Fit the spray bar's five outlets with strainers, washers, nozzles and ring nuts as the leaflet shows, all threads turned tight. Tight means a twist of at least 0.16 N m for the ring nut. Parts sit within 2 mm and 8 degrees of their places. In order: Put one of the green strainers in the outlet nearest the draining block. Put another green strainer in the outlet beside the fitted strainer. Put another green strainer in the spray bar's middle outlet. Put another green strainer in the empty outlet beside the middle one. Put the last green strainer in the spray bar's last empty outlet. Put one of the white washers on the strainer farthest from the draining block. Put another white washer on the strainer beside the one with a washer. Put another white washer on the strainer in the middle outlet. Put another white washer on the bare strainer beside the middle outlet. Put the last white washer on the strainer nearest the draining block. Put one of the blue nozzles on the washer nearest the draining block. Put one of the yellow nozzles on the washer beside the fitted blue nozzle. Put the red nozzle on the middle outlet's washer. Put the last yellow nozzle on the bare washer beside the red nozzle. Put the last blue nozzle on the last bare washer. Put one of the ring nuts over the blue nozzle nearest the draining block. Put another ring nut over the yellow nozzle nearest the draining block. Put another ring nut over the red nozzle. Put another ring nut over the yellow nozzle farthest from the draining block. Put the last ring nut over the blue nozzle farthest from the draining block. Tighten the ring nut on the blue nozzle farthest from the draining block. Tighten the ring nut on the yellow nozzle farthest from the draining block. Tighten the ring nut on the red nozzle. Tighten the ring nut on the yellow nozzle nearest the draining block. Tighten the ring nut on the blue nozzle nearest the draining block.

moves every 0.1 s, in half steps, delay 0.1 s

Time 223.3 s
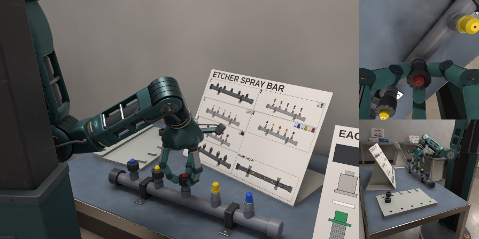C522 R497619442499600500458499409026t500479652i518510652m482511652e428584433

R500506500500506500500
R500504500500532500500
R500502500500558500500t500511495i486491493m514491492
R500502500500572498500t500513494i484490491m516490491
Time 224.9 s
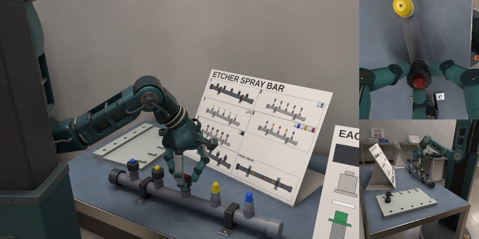C522 R497620442500600500404500472028t500478652i519511653m480511652e418584433

R500474502502500500500t500498500i502501500m498501500
R498456509505496497500t500497500i502501500m498501500
R495444524505490497500t500498500i502501500
R490452557500474500500t500498500i503501500m498501500
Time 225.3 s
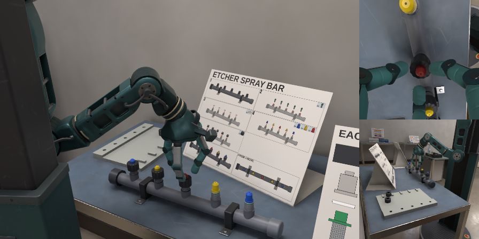C522 R497615443501600502404502472033t500475652i521512652m479512652e419584433

R486470593495458503500
R481486619495450503500
R480498630498446502500t500499500
R478506630500446502500
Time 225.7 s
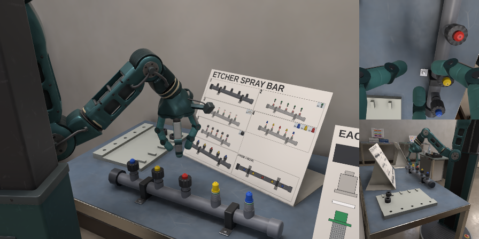C522 R493607464500600499417500444037t500473652i523514652m477513652e425584434

R478510630502448502500m499501500
R478514632502450500500
R478518632502454500500
R478522630502458502500
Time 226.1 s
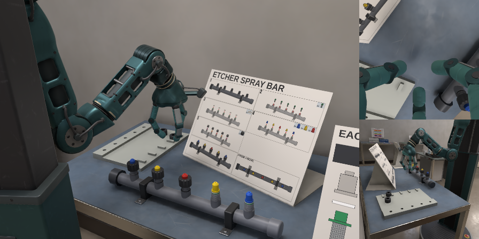C522 R488610492500600499444499417038t500472652i524514652m476514652e432583441

R478524630502460502500
R480524630502462502500
R478526630502464502500
R477530628502468500500
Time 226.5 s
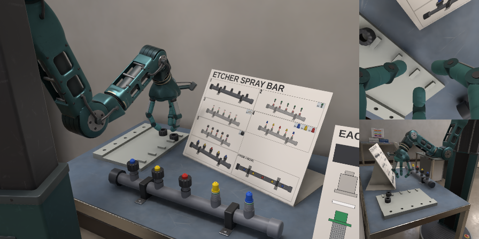C522 R483615519499600499471499404039t500472652i524514652m476514652e439580453

R479532626504470499500
R481530617504474499500
R483528600502480500500
R487524579502484502500
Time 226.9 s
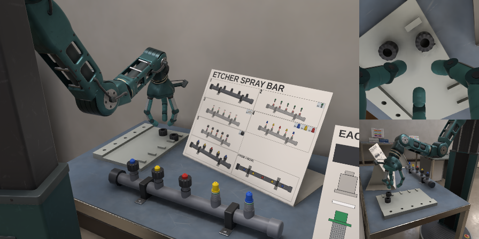C522 R479621545500600499491499400039t500472652i524514652m476514652e444573470

R490522557504488501500
R495520534504494499500
R499516515
R501508504
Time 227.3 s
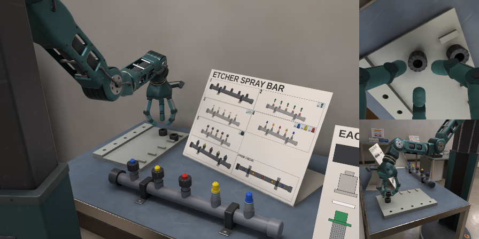C522 R477626556500600499498499400039t500472652i524514652m476514652e446566480

R500504500500500500500
R500502500
hold
R500502500
